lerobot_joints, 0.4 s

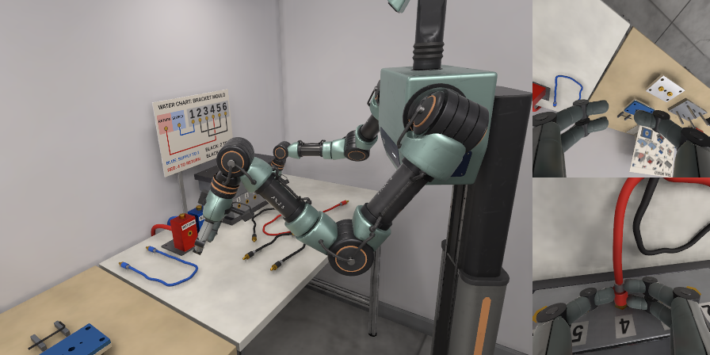R joints 13 42 69 40 -64 -73, 544 -573 66, 38 -10 -92, 49 86 11, 11, tips 0 -16 130, 12 10 129, -12 13 131. L joints 27 -3 111 -2 -112 -91, 580 220 274, 43 -2 -90, 0 100 -2, 30, tips 0 24 130, 12 -23 130, -12 -23 130. Torso joints 853. Base. Camera 313 921 689, 14 -93 -34, -99 -13 -6
{"right_j1.pos": 13.1, "right_j2.pos": 42.3, "right_j3.pos": 69.1, "right_j4.pos": 40.4, "right_j5.pos": -64.0, "right_j6.pos": -72.8, "right_grip.pos": 9, "right_thumb_x.pos": 0.0, "right_thumb_y.pos": -16.1, "right_thumb_z.pos": 129.6, "right_index_x.pos": 11.5, "right_index_y.pos": 10.3, "right_index_z.pos": 129.1, "right_middle_x.pos": -11.5, "right_middle_y.pos": 13.5, "right_middle_z.pos": 130.8, "left_j1.pos": 27.3, "left_j2.pos": -3.1, "left_j3.pos": 110.7, "left_j4.pos": -2.2, "left_j5.pos": -112.2, "left_j6.pos": -90.5, "left_grip.pos": 24, "left_thumb_x.pos": 0.0, "left_thumb_y.pos": 24.1, "left_thumb_z.pos": 129.5, "left_index_x.pos": 11.5, "left_index_y.pos": -23.0, "left_index_z.pos": 130.4, "left_middle_x.pos": -11.5, "left_middle_y.pos": -23.0, "left_middle_z.pos": 130.4, "t1.pos": 853.1, "forward.pos": 0.0, "left.pos": 0.0, "turn_left.pos": 0.0}

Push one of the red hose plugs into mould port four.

{"right_j1.pos": 10.6, "right_j2.pos": 43.3, "right_j3.pos": 72.1, "right_j4.pos": 41.1, "right_j5.pos": -63.9, "right_j6.pos": -71.0, "right_grip.pos": 0, "right_thumb_x.pos": 0.0, "right_thumb_y.pos": -1.3, "right_thumb_z.pos": 120.2, "right_index_x.pos": 11.5, "right_index_y.pos": 0.7, "right_index_z.pos": 124.1, "right_middle_x.pos": -11.5, "right_middle_y.pos": 0.5, "right_middle_z.pos": 123.6, "left_j1.pos": 27.0, "left_j2.pos": -2.9, "left_j3.pos": 111.4, "left_j4.pos": -1.9, "left_j5.pos": -112.6, "left_j6.pos": -90.4, "left_grip.pos": 24, "left_thumb_x.pos": 0.0, "left_thumb_y.pos": 25.0, "left_thumb_z.pos": 129.3, "left_index_x.pos": 11.5, "left_index_y.pos": -22.7, "left_index_z.pos": 130.6, "left_middle_x.pos": -11.5, "left_middle_y.pos": -22.7, "left_middle_z.pos": 130.6, "t1.pos": 853.0, "forward.pos": 0.6, "left.pos": -0.3, "turn_left.pos": 0.0}
